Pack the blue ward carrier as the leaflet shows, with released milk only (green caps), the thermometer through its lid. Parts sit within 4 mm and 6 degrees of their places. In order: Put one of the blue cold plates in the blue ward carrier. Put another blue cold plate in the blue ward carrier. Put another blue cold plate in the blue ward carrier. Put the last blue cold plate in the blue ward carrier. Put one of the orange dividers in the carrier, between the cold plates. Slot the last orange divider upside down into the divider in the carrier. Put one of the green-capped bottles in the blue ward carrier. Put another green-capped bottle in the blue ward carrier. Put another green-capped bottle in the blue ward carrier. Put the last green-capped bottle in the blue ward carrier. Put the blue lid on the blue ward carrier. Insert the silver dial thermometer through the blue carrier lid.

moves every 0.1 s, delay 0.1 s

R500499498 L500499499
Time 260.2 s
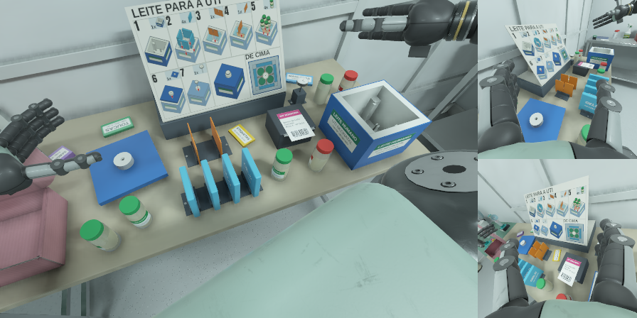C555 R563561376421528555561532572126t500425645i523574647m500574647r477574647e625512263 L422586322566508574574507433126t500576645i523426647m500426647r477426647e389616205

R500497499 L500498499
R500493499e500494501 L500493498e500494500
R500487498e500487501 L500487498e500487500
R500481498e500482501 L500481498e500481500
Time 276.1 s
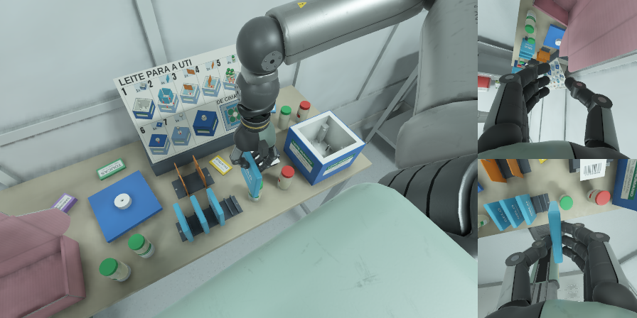C555 R509625334501600501594499535011t500484644i523513646m500513646r477513646e573530348 L351596254539571559417500555023t500521645i523480646m500480646r477480646e379537152

B496503433
B496503440
B497503450
B498502463
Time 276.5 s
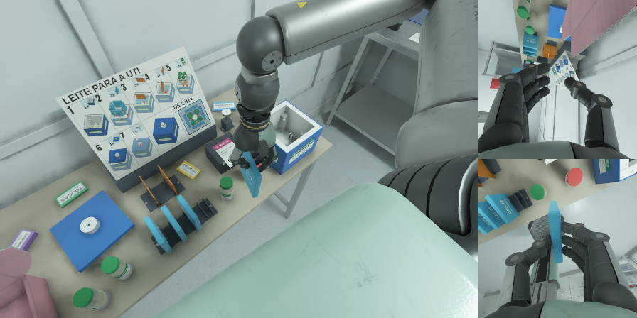C555 R509625334501600501594499535011t500484644i523513646m500513646r477513646e574530347 L351596254539571559417500555023t500521645i523480646m500480646r477480646e378537153

R501499499 B499501481
hold
hold
hold
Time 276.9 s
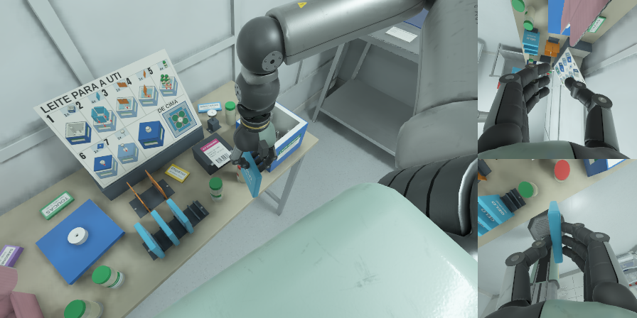C555 R509625334501600501594499535011t500484644i523513646m500513646r477513646e576530346 L351596254539571559417500555023t500521645i523480646m500480646r477480646e377537155

hold
hold
R504499505500505500500e502497499
R507499511500512500500e505493496
R510499518500518500500e510496495
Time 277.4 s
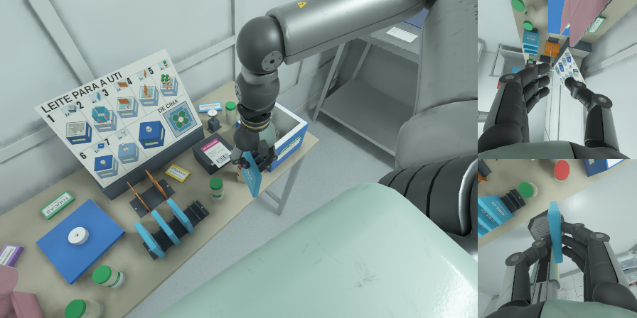C555 R509625335501600501595499532011t500484644i523513646m500513646r477513646e577530346 L351596254539571559417500555023t500521645i523480646m500480646r477480646e377537155

R512499523501523500500e514502496
R513499525501526501500e514503495
R513499526500527500500e513503496
R513499526500527500500
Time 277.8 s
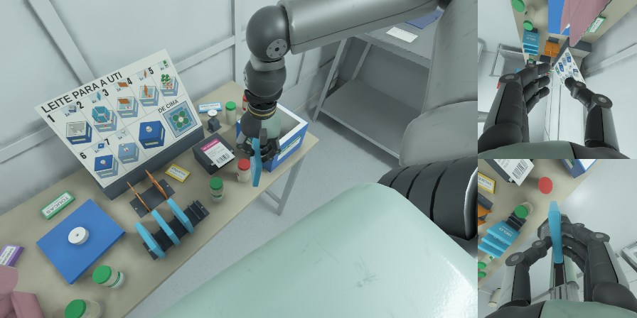C555 R514625344501600501600499500011t500484644i523513646m500513646r477513646e582529344 L351596254539571559417500555023t500521645i523480646m500480646r477480646e377537155

R513499526501526500500
R513499525501526500500
R513499525500527500500
R513499526500527500500
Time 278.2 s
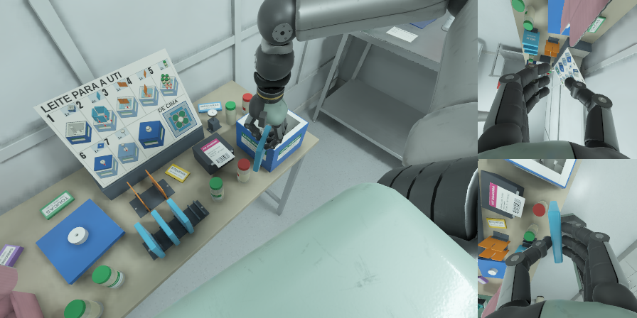C555 R519625355501600501592500461011t500484644i523513646m500513646r477513646e587532342 L351596254539571559417500555023t500521645i523480646m500480646r477480646e377537155

R513499526501526500500
R513499526501526500500e503500499
R513499525501526500500
R513498526501527500500
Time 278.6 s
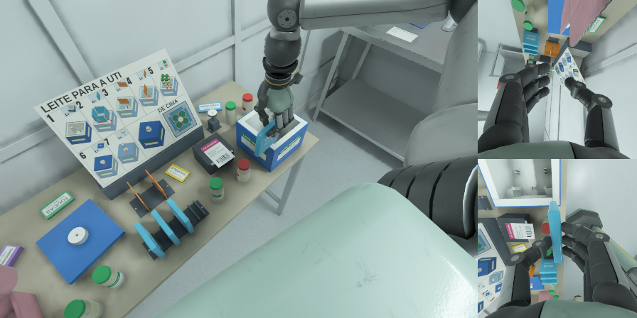C555 R525625368501600500566500425011t500484644i523513646m500513646r477513646e589534341 L351596254539571559417500555023t500521645i523480646m500480646r477480646e377537155

R513499525501527500500
R512499525500526500500
R512499525500526500500
R513498526501527500500
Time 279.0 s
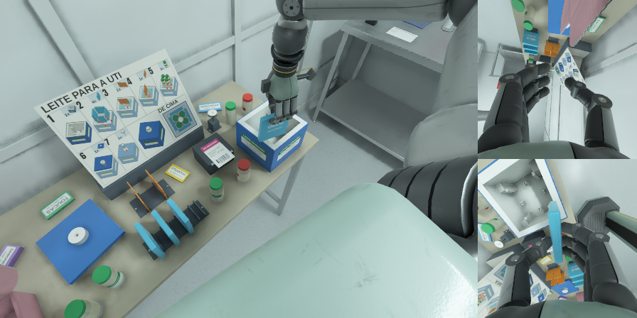C555 R529625378500600500535500406011t500484644i523513646m500513646r477513646e589535341 L351596254539571559417500555023t500521645i523480646m500480646r477480646e377537155

R513499526501526500500
R513499526501526500500e491498504
R512499525501527500500
R513498525500527500500
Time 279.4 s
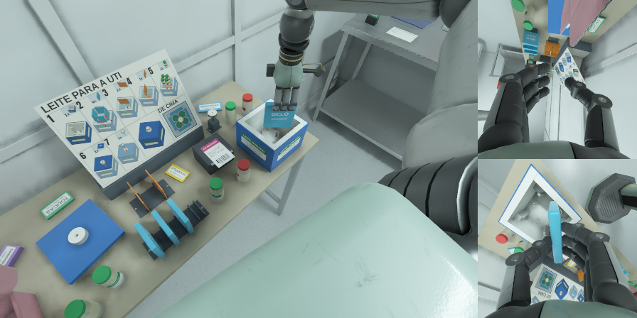C555 R534625390500600500496500400011t500484644i523513646m500513646r477513646e587535342 L351596254539571559417500555023t500521645i523480646m500480646r477480646e377537155

R513499525500526500500
R512499526501526500500
R512499525501526500500
R513502524500526500500t500523489
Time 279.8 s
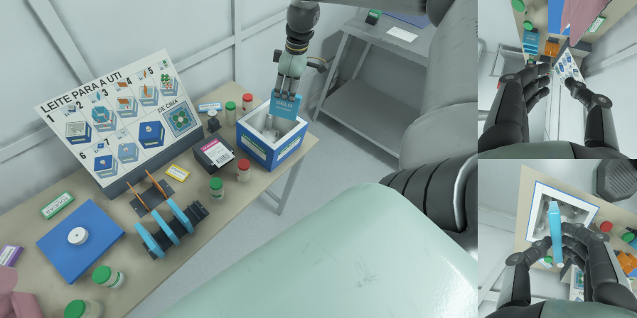C555 R540625401500600500457500410011t500484644i523513646m500513646r477513646e583536345 L351596254539571559417500555023t500521645i523480646m500480646r477480646e377537155

R512505523500524500500
R508512516501517499500
R504516508501509499500
R503511502501504500500
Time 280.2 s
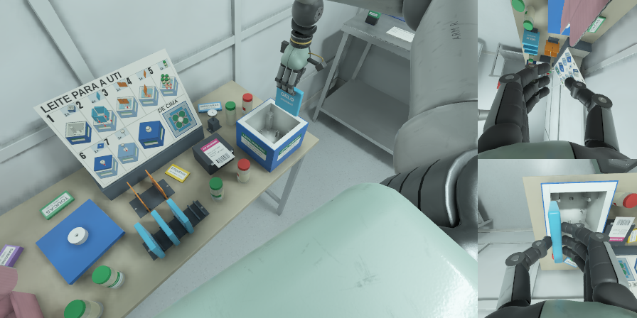C555 R544629411501600500428500430011t500484644i523513646m500513646r477513646e576540348 L351596254539571559417500555023t500521645i523480646m500480646r477480646e377537155

hold
hold
hold
hold
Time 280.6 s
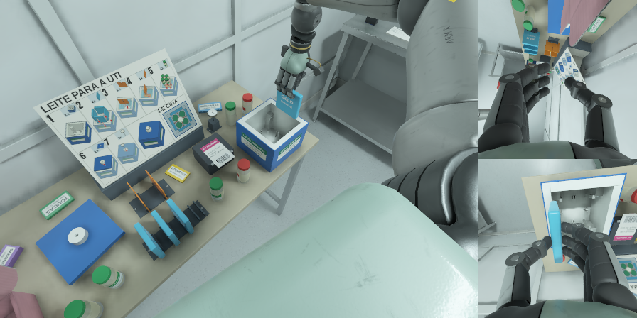C555 R544631412500600501427501432011t500484644i523513646m500513646r477513646e576541348 L351596254539571559417500555023t500521645i523480646m500480646r477480646e377537155

R497504500498499502500
R495509501497499503500
R497515501
R500520501
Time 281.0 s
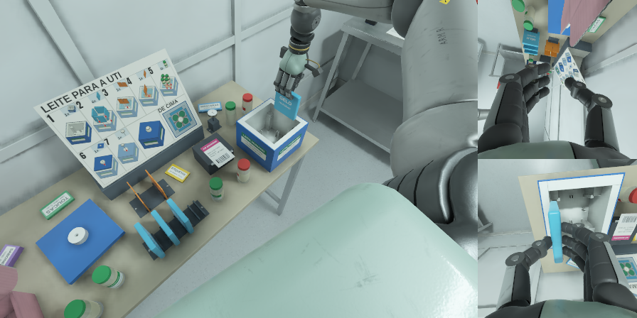C555 R543633412498600498427497431011t500484644i523513646m500513646r477513646e574542349 L351596254539571559417500555023t500521645i523480646m500480646r477480646e377537155

R503525500
R503526499
R502526499e491512502
R501526500500500501500e489512503 Le498503503
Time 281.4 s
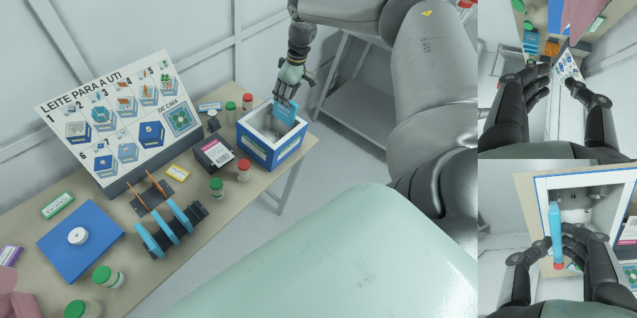C555 R543644413498600498427497431011t500484644i523513646m500513646r477513646e572547350 L351596254539571559417500555023t500521645i523480646m500480646r477480646e377537155

R501524500
R501519498499500501500
R500507499
hold
